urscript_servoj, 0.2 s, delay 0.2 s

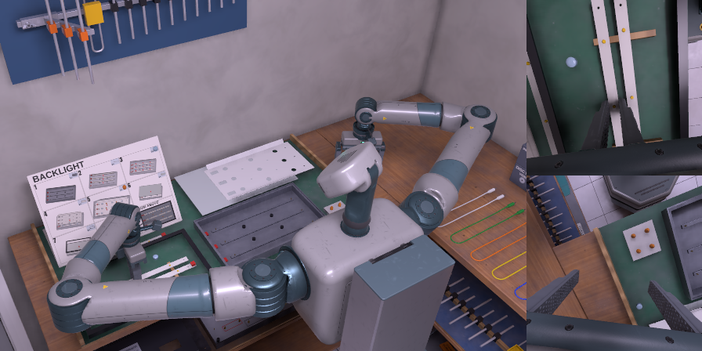R joints 114 69 -111 120 -83 87 -101, 489 -394 127, 0 0 -100, 49 87 0, 128. L joints 88 70 -96 114 -94 83 -45, 512 417 28, 0 0 -100, -100 -1 0, 18. Torso joints 646. Base. Camera -651 701 1393, 65 -41 -64, -51 -86 2
servoj([1.9817, 1.2015, -1.9428, 2.0955, -1.4399, 1.5098, -1.7653]) # right
rq_move(0) # right
servoj([1.5299, 1.2175, -1.6695, 1.9956, -1.6429, 1.4480, -0.7823]) # left
rq_move(220) # left
set_torso([0.646])
set_base([0.000, 0.000, 0.0000])

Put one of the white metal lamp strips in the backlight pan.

servoj([1.5601, 1.2178, -1.6499, 2.0043, -1.6134, 1.4881, -0.7773]) # left
rq_move(254) # left
set_base([0.000, 0.000, 0.0001])
